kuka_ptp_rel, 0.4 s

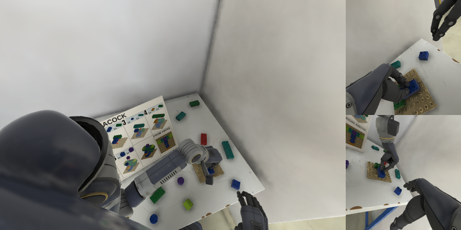R joints 8 -55 -5 125 45 -22 -59, 281 -130 78, 33 10 -94, 90 27 34, 96, tips 15 -12 123, 21 106 124, 4 106 125, -13 107 122, -28 104 102. L joints -32 -3 8 104 10 -64 -15, 397 28 44, 1 -1 -100, -80 60 -1, 2, tips 15 -35 124, 23 -51 126, 6 -54 125, -10 -40 66, -21 -39 60. Torso joints 654. Base. Head 33 50. Camera 95 41 711, 54 35 -77, 54 -84 0

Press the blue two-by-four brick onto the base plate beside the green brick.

R: PTP_REL {A1 0.40, A2 0.25, A3 -0.09, A4 0.04, A5 -0.36, A6 -0.48, A7 0.20}
L: PTP_REL {A1 0.10, A2 -0.83, A3 -0.05, A4 -1.64, A5 0.37, A6 2.35, A7 -0.49}
L: GRIP(0.2)
L: SET_thumb({thumb_x -0.3, thumb_y -5.5, thumb_z 0.2})
L: SET_middle({middle_x 0.0, middle_y 1.6, middle_z 0.0})
